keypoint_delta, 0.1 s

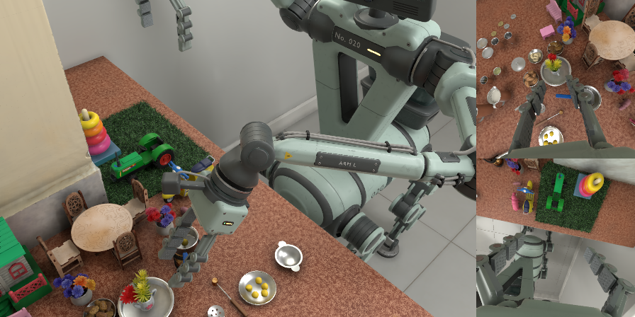R -140 412 775, 0 100 0, -66 0 75, 116. L -100 597 386, -52 83 -22, -40 0 92, 44. Camera 691, 0 69 72, 100 0 0

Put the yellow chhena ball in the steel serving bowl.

R500500500500500500500500500 L509486504500500500500500500
